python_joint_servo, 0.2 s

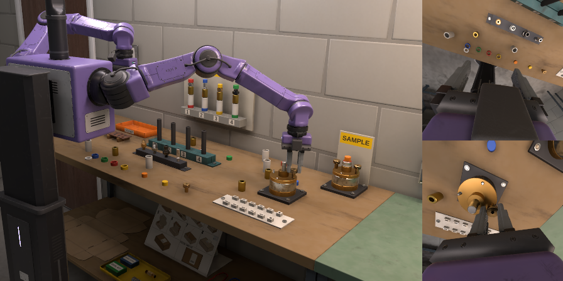R joints 120 39 -42 56 43 -71 110, 404 -715 110, 0 0 -100, 41 -91 0, 24. L joints 129 21 78 110 95 98 -127, 358 -4 307, 0 0 -100, 0 -100 0, 94. Torso joints 780. Base. Camera -957 -1215 646, 81 50 -30, 53 -85 2
right.servo_j([2.090, 0.689, -0.738, 0.982, 0.759, -1.235, 1.926])
right.gripper.move(0.024)
left.servo_j([2.247, 0.370, 1.369, 1.924, 1.660, 1.717, -2.222])
left.gripper.move(0.094)
torso.move(0.780)
base.move(0.000, 0.000, 0.000)

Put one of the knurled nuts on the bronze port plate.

right.servo_j([2.108, 0.713, -0.700, 0.974, 0.692, -1.227, 1.638])
right.gripper.move(0.039)
left.servo_j([2.247, 0.368, 1.368, 1.922, 1.660, 1.717, -2.223])
